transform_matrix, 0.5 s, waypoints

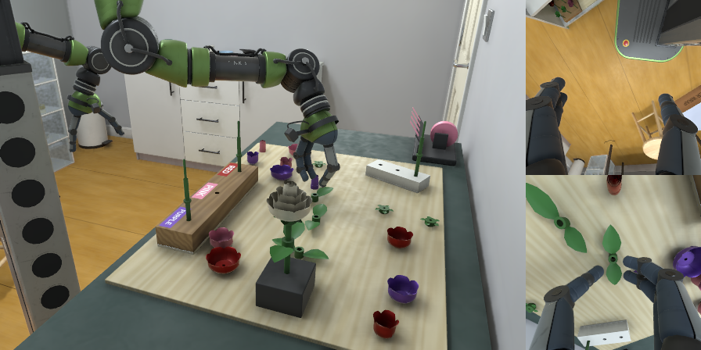R 397 -458 909, 0 0 -100, 3 100 0, 27, tips 0 -22 146, 12 22 146, -12 21 146. L 140 220 868, 15 0 -99, -99 0 -15, 126, tips 0 75 145, 12 -74 147, -12 -74 147. Base. Camera -239 -1040 1308, 58 70 -42, 77 -64 0
right matrix: -0.999 0.035 0.004 0.397 0.035 0.999 0.003 -0.458 -0.004 0.004 -1.000 0.909; gripper: 0.027; thumb: 0.000 -0.022 0.146; index: 0.012 0.022 0.146; middle: -0.012 0.021 0.146
left matrix: 0.001 -0.988 0.152 0.140 -1.000 0.000 0.004 0.220 -0.004 -0.152 -0.988 0.868; gripper: 0.126; thumb: 0.000 0.075 0.145; index: 0.012 -0.074 0.147; middle: -0.012 -0.074 0.147
base: 0.000 0.000 0.000

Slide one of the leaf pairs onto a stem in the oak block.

right matrix: -0.998 0.066 -0.002 0.397 0.066 0.998 -0.001 -0.457 0.002 -0.001 -1.000 0.863
left matrix: 0.001 -0.988 0.151 0.141 -1.000 0.000 0.004 0.220 -0.004 -0.151 -0.988 0.868
